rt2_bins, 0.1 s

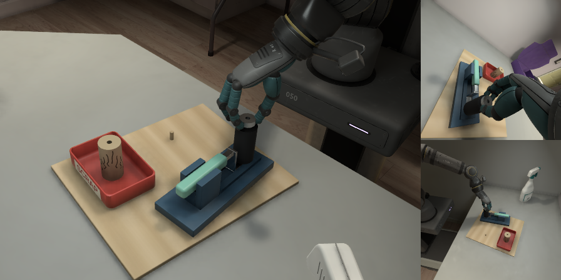R 477 42 868, -2 -1 -100, 78 -62 -1, 16, tips 12 25 104, 21 53 105, 6 54 104. Camera 918 315 1259, -61 -46 -65, -64 76 6

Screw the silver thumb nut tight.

0 128 128 128 127 127 87 252 129 129 128 128 128 128 127 128 129
